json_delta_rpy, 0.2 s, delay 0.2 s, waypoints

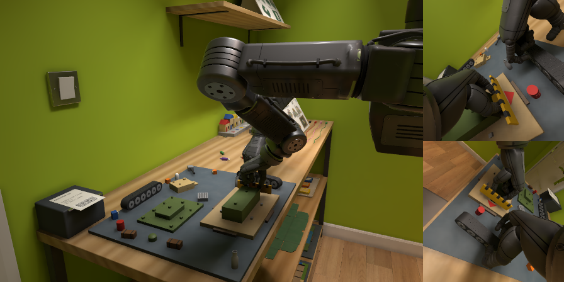R 425 -121 49, -4 -20 -98, 19 96 -21, 22, tips 13 15 90, 13 64 91, 5 36 62, -8 34 56, -18 33 50. L 405 4 43, 3 -2 -100, -100 -3 -3, 8, tips 14 -24 104, 14 -52 106, 6 -38 52, -8 -35 47, -18 -35 43. Base. Camera 142 760 411, 44 -85 -27, -89 -46 -2

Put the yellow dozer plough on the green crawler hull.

{"right": {"position": {"x": 0.3, "y": 0.8, "z": -0.1}, "rotation": {"roll": -0.1, "pitch": 0.0, "yaw": 0.0}, "thumb": {"thumb_x": 0.6, "thumb_y": -0.2, "thumb_z": -0.2}, "index": {"index_x": 0.3, "index_y": 0.1, "index_z": -0.3}, "middle": {"middle_x": 0.0, "middle_y": 0.0, "middle_z": -0.8}, "ring": {"ring_x": -0.1, "ring_y": -0.7, "ring_z": -0.2}, "little": {"little_x": 0.5, "little_y": 0.0, "little_z": 0.4}}, "left": {"position": {"x": 0.4, "y": 0.0, "z": -1.7}, "rotation": {"roll": 0.0, "pitch": 0.1, "yaw": 0.0}, "grip": 0.00, "thumb": {"thumb_x": 2.9, "thumb_y": -14.0, "thumb_z": -4.0}, "index": {"index_x": 1.5, "index_y": 15.3, "index_z": -5.4}, "middle": {"middle_x": 0.0, "middle_y": 0.7, "middle_z": 0.8}, "ring": {"ring_x": 0.0, "ring_y": -1.0, "ring_z": -1.0}, "little": {"little_x": 0.6, "little_y": 0.8, "little_z": 0.6}}, "base": {"forward": 0.6, "left": 0.4, "turn_left": 0.0}}
